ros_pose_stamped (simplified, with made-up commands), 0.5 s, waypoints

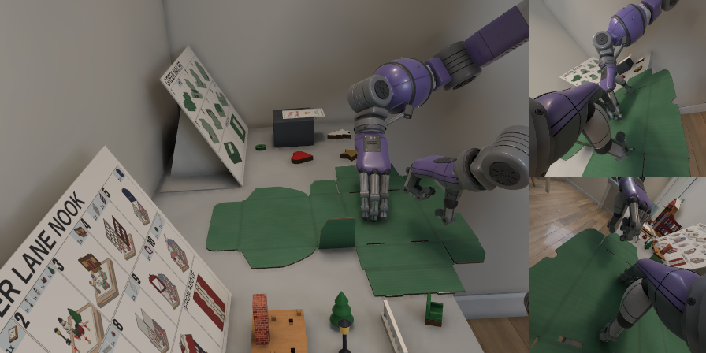R 504 -60 795, 1 2 -100, 14 99 2, 96, tips 15 -10 123, 21 106 124, 3 108 124, -13 107 122. L 448 62 842, 19 -29 -94, -46 82 -34, 28, tips 16 -17 107, 16 -76 108, 6 -44 74, -10 -40 66. Base. Camera 707 864 1273, 2 -92 -40, -100 1 -7
right_pose: {position: {x: 0.5044, y: -0.0595, z: 0.7948}, orientation: {x: 0.070, y: 0.998, z: 0.009, w: 0.006}}
right_gripper: {position: 0.0960}
right_thumb: {thumb_x: 0.0151, thumb_y: -0.0104, thumb_z: 0.1227}
right_index: {index_x: 0.0211, index_y: 0.1060, index_z: 0.1241}
right_middle: {middle_x: 0.0035, middle_y: 0.1081, middle_z: 0.1244}
right_ring: {ring_x: -0.0125, ring_y: 0.1067, ring_z: 0.1216}
left_pose: {position: {x: 0.4483, y: 0.0621, z: 0.8416}, orientation: {x: -0.251, y: 0.952, z: -0.165, w: 0.057}}
left_gripper: {position: 0.0279}
left_thumb: {thumb_x: 0.0164, thumb_y: -0.0170, thumb_z: 0.1065}
left_index: {index_x: 0.0162, index_y: -0.0762, index_z: 0.1079}
left_middle: {middle_x: 0.0060, middle_y: -0.0437, middle_z: 0.0742}
left_ring: {ring_x: -0.0101, ring_y: -0.0403, ring_z: 0.0662}
base: {forward: 0.0000, left: 0.0000, turn_left: 0.000}

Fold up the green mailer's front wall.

right_pose: {position: {x: 0.5026, y: -0.0608, z: 0.7844}, orientation: {x: 0.070, y: 0.998, z: 0.001, w: 0.001}}
right_thumb: {thumb_x: 0.0150, thumb_y: -0.0074, thumb_z: 0.1228}
right_index: {index_x: 0.0211, index_y: 0.1056, index_z: 0.1242}
right_middle: {middle_x: 0.0025, middle_y: 0.1102, middle_z: 0.1257}
right_ring: {ring_x: -0.0126, ring_y: 0.1067, ring_z: 0.1216}
left_pose: {position: {x: 0.4024, y: 0.0554, z: 0.8262}, orientation: {x: -0.290, y: 0.936, z: -0.187, w: 0.065}}
left_gripper: {position: 0.0275}
left_thumb: {thumb_x: 0.0165, thumb_y: -0.0170, thumb_z: 0.1065}
left_middle: {middle_x: 0.0060, middle_y: -0.0437, middle_z: 0.0735}
left_ring: {ring_x: -0.0101, ring_y: -0.0403, ring_z: 0.0663}
